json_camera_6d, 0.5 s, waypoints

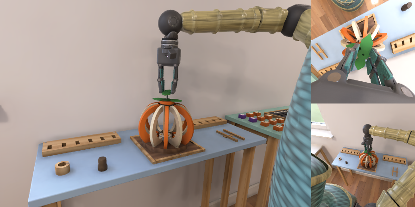R 46 -59 722, -3 97 24, -97 -8 21, 31. Camera 348, 3 -97 -24
{"arm": {"position": [0.046, -0.059, 0.722], "rotation": [-0.224, 0.225, -0.948, -0.974, -0.079, 0.211], "gripper": 0.031}}

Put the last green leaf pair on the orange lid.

{"arm": {"position": [0.045, -0.057, 0.723], "rotation": [-0.227, 0.224, -0.948, -0.973, -0.085, 0.213], "gripper": 0.000}}
